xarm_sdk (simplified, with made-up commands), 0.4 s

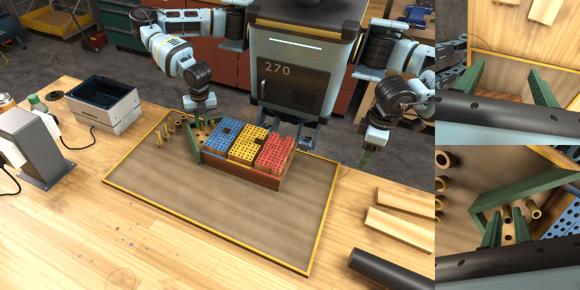R 328 -247 93, -1 1 -100, -62 78 1, 19. L 335 296 185, 0 -1 -100, 100 0 0, 70. Base. Camera 1028 187 800, -63 -33 -71, -45 89 -2
right.set_servo_cartesian([328.4, -247.1, 92.9, 179.4, -0.1, -141.6])
right.set_gripper_position(144)
left.set_servo_cartesian([335.0, 296.3, 185.3, -179.9, 0.4, 89.8])
left.set_gripper_position(542)
base.move(0.0, 0.0, 0.0)

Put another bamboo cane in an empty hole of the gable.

right.set_servo_cartesian([328.3, -248.0, 116.3, 179.4, -0.1, -141.6])
